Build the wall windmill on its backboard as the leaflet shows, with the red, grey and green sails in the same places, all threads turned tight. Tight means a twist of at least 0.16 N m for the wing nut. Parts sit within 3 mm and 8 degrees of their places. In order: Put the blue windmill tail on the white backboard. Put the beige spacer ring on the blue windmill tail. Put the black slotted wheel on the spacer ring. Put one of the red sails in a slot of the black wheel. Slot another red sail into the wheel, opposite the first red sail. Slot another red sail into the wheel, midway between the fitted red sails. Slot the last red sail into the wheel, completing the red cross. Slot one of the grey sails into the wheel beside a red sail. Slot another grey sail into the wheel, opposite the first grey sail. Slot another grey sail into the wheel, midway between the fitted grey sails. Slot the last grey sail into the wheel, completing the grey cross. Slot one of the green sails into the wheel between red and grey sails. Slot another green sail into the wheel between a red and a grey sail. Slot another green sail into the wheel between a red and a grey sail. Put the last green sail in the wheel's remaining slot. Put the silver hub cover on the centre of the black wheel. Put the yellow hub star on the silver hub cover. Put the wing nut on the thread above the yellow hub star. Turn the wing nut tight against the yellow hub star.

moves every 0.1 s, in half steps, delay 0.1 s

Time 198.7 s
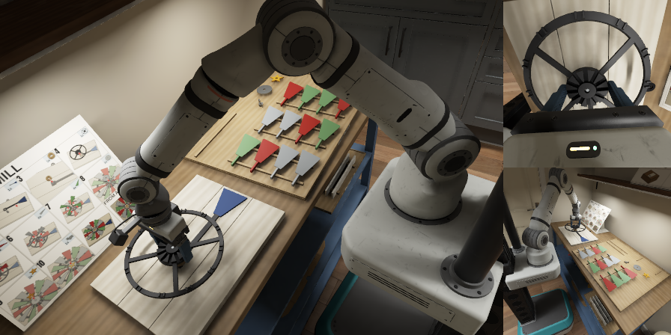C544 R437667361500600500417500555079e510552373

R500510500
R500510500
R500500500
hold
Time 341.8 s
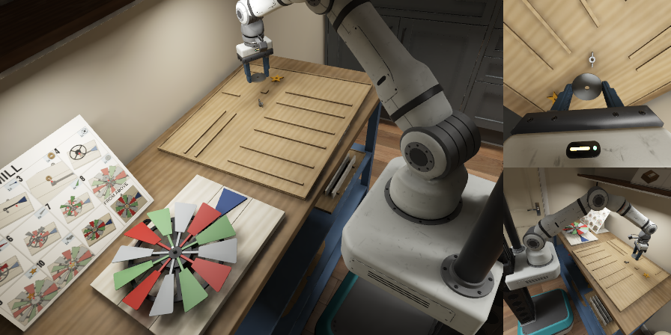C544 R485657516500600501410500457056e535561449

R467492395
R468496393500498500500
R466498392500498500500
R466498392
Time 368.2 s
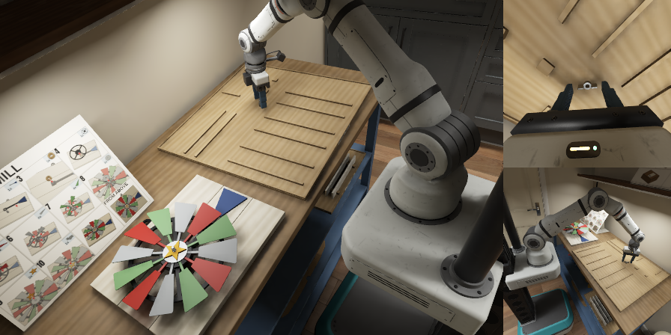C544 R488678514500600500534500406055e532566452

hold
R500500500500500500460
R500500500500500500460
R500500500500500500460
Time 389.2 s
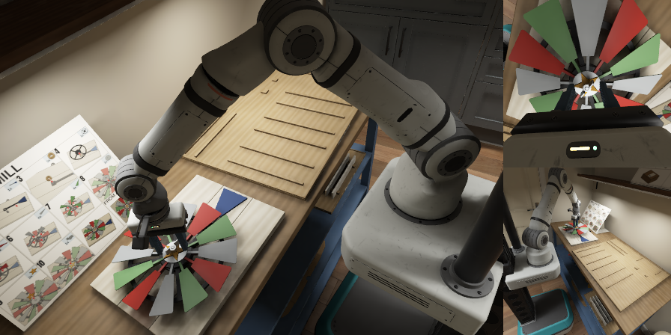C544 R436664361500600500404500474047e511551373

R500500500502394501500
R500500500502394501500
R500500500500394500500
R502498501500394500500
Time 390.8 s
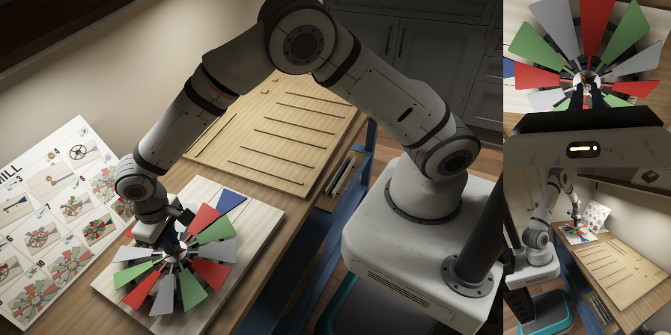C544 R436664362500600500439500421014e511551373

R501500498498604499500
R501500498498606499500
R501500498498606499500
R501500498498606499500
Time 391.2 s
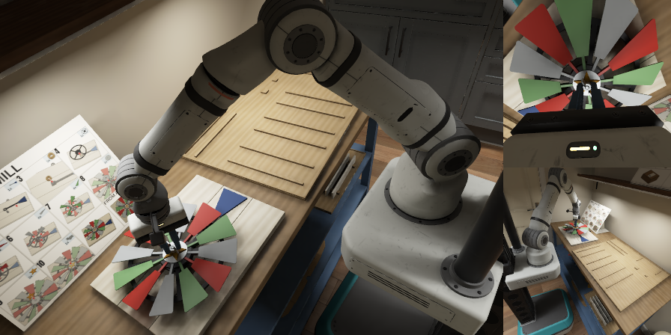C544 R436664362500600500403500477014e511551373

R499500497498606499500
R499500497498604499500
R499500497498604499500
R499500497500606500500
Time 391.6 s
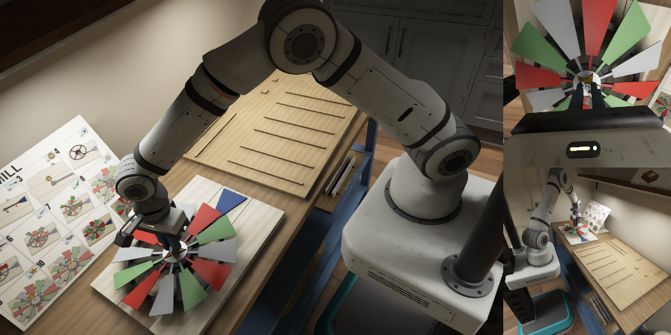C544 R437664362500600500414500551014e511551373

R498502499500600500533
R498500499498564499500
R498500499498520499500
R498500499500462500500
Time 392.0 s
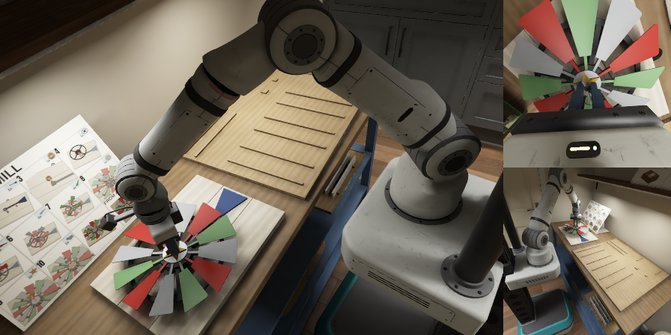C544 R437664361500600500456500590019e511551373

R500500500501418503500
R500500500499398502500
R500500500500394500500
R500500500500392500500
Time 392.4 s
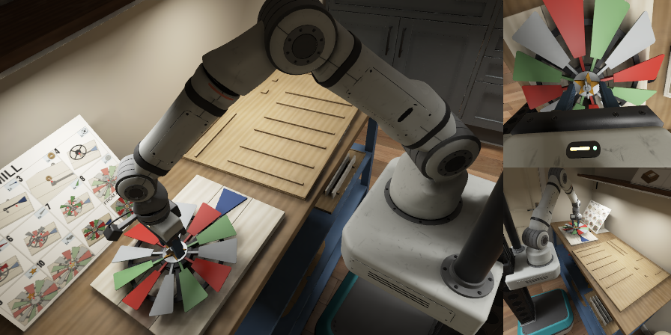C544 R436664361500600500414500550047e511551373

R500500500502392501500
R500500500502394501500
R500500500500394500500
R500500500500394500500
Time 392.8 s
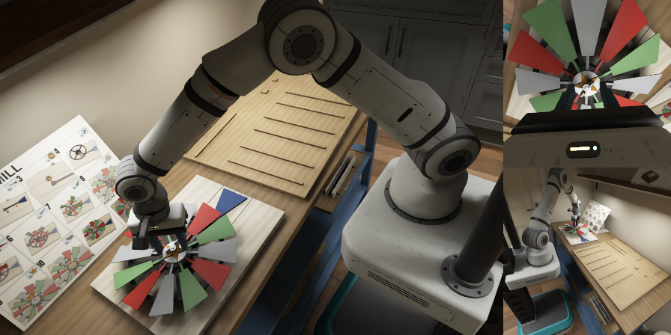C544 R436664361500600500407500464047e511552373

R502498501500394500500
R501498498500394500500
R500500500500394500500
R500500500499394502500
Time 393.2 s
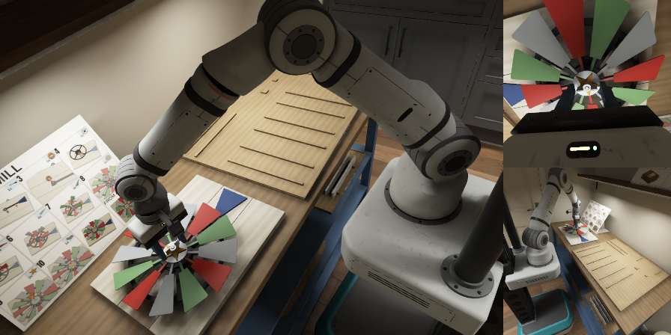C544 R436664361500600500460500409047e511552373

R500500500499394502460
R500498500502394501460
R500500500502400501460
R500500500500436500500
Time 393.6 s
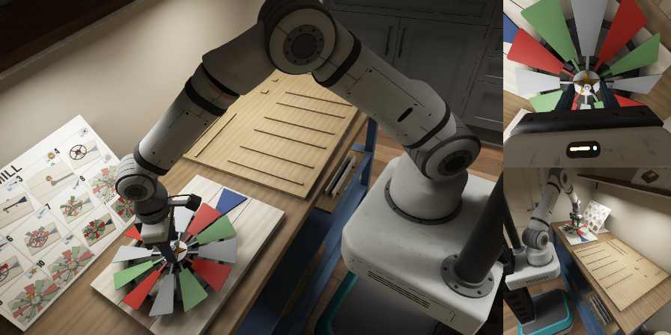C544 R436664361500600500535500406037e511551373

R502500501500478500463
hold
R500500500500500500500
hold
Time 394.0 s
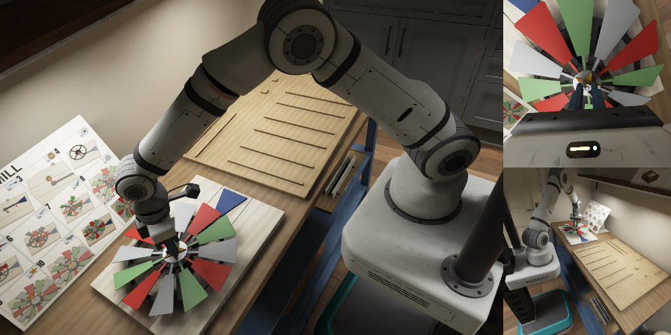C544 R436664361500600500544500410014e511551373

hold
R500500500500502500500
R500500500500512500500
R500500500500546500500
R500500500500584500500
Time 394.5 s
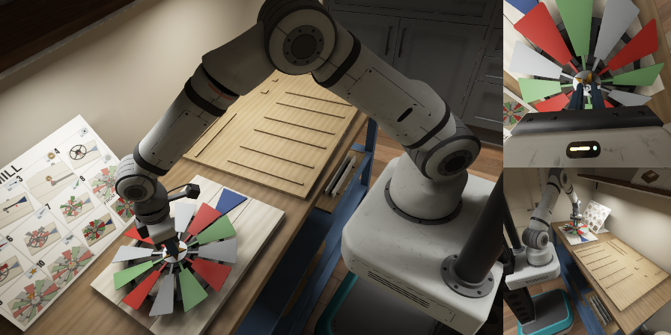C544 R436664361500600500530500405014e511551373

R500500500500602500500
R500500500498604499500
R500500500498604499500
R500500500498606499500
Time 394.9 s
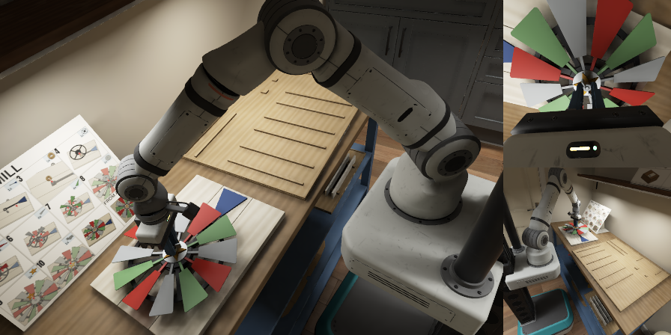C544 R436664361500600500465500406014e511551373

R500500500500606500500
R500500500498606499500
R500500500498606499500
R500500500498606499500
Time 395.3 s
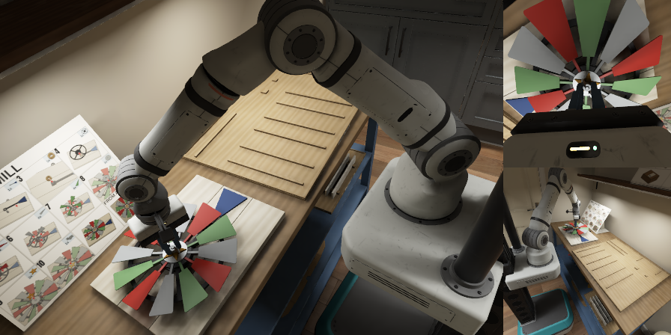C544 R436664361500600500409500458014e511551373

R500500500501604498500
R500500500501604498500
R498500499500606500500
R498500499500606500500
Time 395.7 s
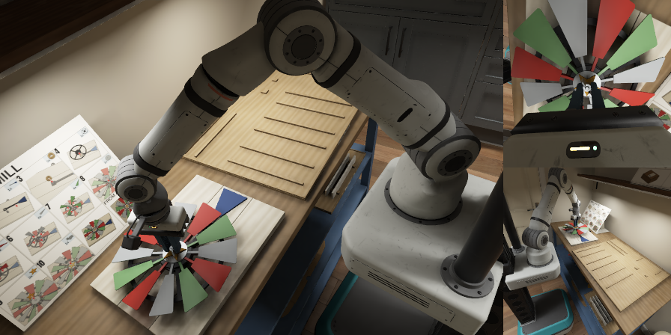C544 R437665361500600501410500543014e511552373

R498500499498604499500
R498500499498598499533
R498500499500564500500
R500500500500520500500
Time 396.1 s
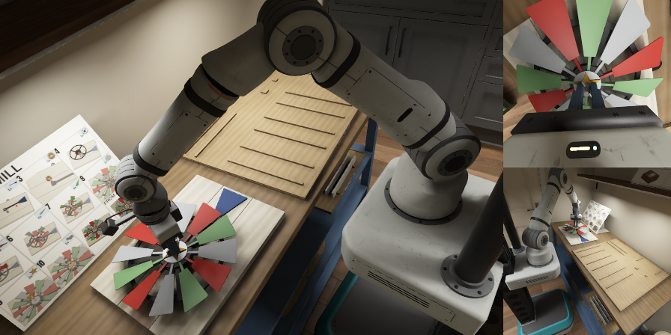C544 R436665361501600500453500588020e511552373

R500500500499464502500
R500498500499418502500
R500498500502396501500
R500500500502394501500
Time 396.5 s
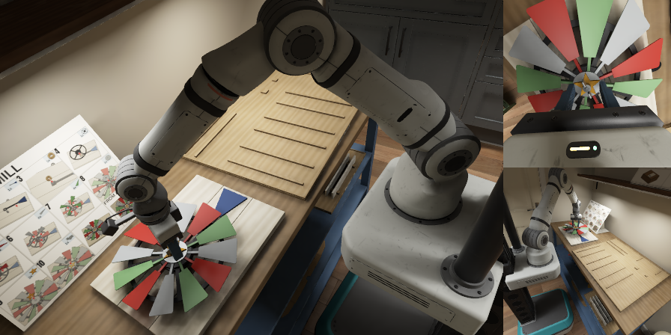C544 R436664361500600500419500558047e511552373

R500500500500394500500
R502500501500394500500
R500500500500394500500
R501500498500394500500
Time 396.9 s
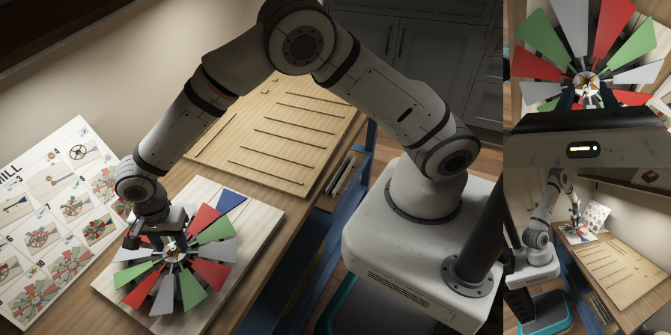C544 R436665361500600500401500484047e511552373

R500500500500392500500
R500500500499392502500
R500498500499394502500
R502498501502394501500
